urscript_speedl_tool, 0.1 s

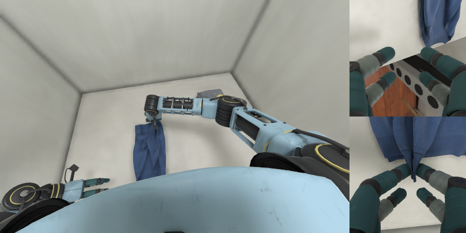R -123 621 348, -13 96 25, -98 -8 -20, 0, tips 18 -2 131, 19 14 131, -19 20 131, -19 -9 131. L -306 579 -12, 60 79 12, 77 -62 16, 30, tips 19 23 131, 19 -23 131, -19 -24 131, -19 24 131. Base. Camera 1479, 0 87 50, 100 0 0

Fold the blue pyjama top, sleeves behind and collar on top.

speedl(in_tool([0.063, 0.014, -0.045, -0.02, -0.25, -0.06]), a=5) # right
rq_move(255) # right
set_thumb([0.000, 0.000, 0.000]) # right
set_index([0.000, 0.000, 0.000]) # right
set_middle([0.000, 0.000, 0.000]) # right
set_ring([0.000, 0.000, 0.000]) # right
speedl(in_tool([0.000, 0.000, 0.000, 0.00, 0.00, 0.00]), a=5) # left
rq_move(186) # left
set_thumb([0.000, 0.000, 0.000]) # left
set_index([0.000, 0.000, 0.000]) # left
set_middle([0.000, 0.000, 0.000]) # left
set_ring([0.000, 0.000, 0.000]) # left
set_base([0.000, 0.000, 0.00])
